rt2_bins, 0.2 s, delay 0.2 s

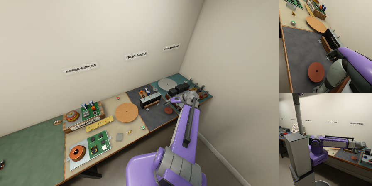R 509 -245 92, 0 2 -100, 58 81 1, 93, tips 15 -12 121, 21 105 118, 4 107 122, -13 107 118, -29 103 97. Base. Camera 35 155 836, 69 -12 -72, -17 -99 0

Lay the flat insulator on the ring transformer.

0 128 128 126 128 128 128 0 128 128 128 128 128 128 128 128 128 128 128 128 128 128 128 128 128 128
